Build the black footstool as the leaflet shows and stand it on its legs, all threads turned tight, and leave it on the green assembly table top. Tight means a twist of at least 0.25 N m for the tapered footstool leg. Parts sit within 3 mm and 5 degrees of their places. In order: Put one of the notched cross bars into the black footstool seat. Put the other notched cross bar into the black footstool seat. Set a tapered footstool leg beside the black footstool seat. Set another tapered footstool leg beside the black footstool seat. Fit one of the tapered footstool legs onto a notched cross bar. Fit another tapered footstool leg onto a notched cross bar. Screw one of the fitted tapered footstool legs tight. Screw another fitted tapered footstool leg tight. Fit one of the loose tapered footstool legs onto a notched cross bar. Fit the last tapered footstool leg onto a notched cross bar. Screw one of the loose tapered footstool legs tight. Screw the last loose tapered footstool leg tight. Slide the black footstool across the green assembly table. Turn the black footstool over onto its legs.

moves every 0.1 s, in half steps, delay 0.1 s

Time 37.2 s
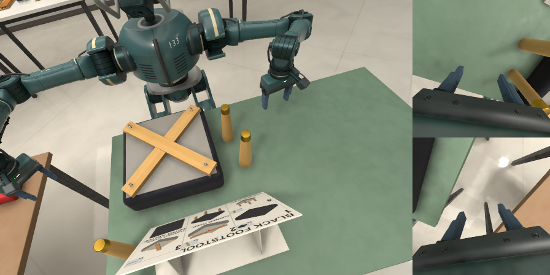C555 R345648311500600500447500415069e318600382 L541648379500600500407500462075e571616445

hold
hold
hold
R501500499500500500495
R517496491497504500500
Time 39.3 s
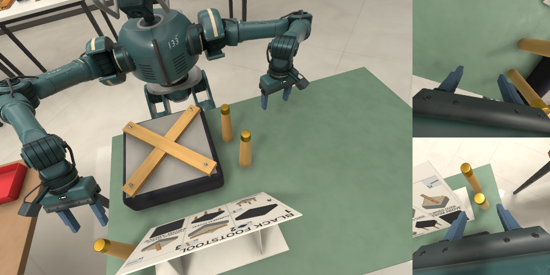C555 R407634277509587451402500483064e350589358 L541648379500600500407500462075e571616444

hold
R500516492
R504534482
R506558470
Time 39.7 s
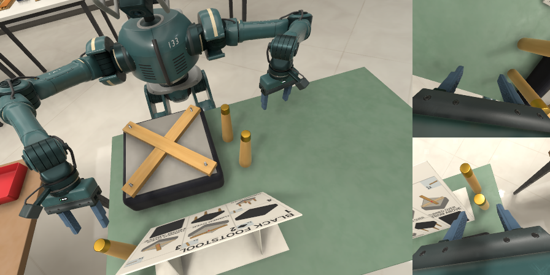C555 R407637275509587451401500483064e351591357 L541648379500600500407500462075e571616444

R508572463
R506568462
R505554469
R504538479
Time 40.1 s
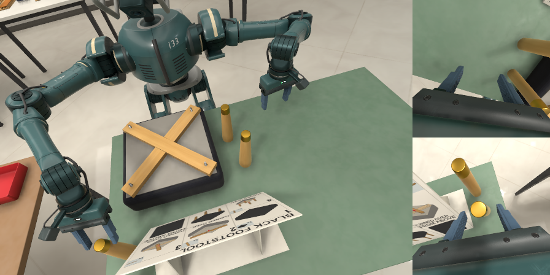C555 R409650268509587451402500483064e355597353 L541648379500600500407500462075e571616444

R503526486
R501512493
hold
hold
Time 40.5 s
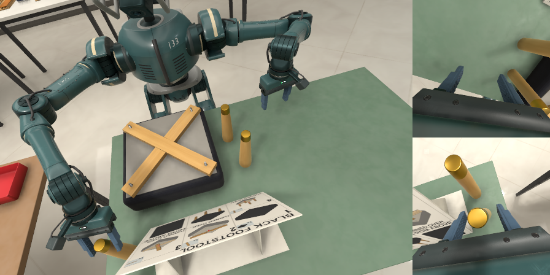C555 R409655265509587451402500483064e358600352 L541648379500600500407500462075e571616444

R500500500
hold
hold
R501500499
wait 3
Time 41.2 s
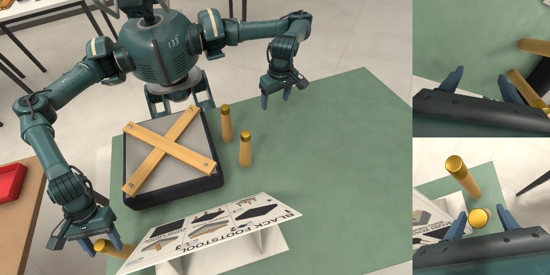C555 R409655265509587451402500483064e358600351 L541648379500600500407500462075e571616444

R500500500500500500460
R500500500500500500460
R500500500500500500460
R500500500500500500460
R500500500500500500460
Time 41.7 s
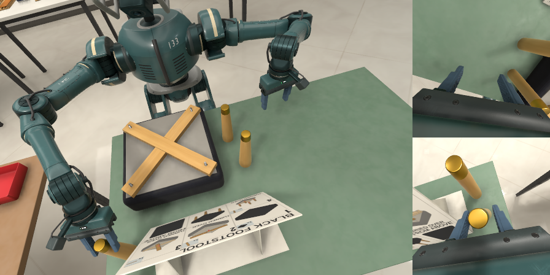C555 R409655265509587451402500483039e358600351 L541648379500600500407500462075e571616444

R500500500500500500465
hold
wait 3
R500492500
R499482501
